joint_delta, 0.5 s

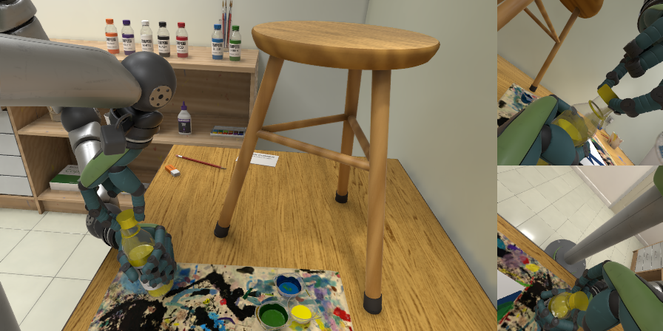R joints 87 5 -103 73 -70 89 46, 490 35 185, 22 14 -97, -92 -30 -25, 21, tips 11 29 123, 25 62 125, 7 68 125, -10 43 56, -22 42 51. L joints 9 22 -49 83 60 32 39, 525 15 103, 51 -86 -2, -83 -48 -28, 4, tips 14 -31 122, 21 -55 124, 4 -45 122, -13 -53 121, -28 -67 109. Camera 810 -314 526, -29 83 -48, 93 35 4

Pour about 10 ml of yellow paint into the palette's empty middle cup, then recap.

R447661550618551211926485t513540481i495480491m498478491r500499500l500500500 L492494513514508487474496t506471489i499515495m500502499r500502499l500502500
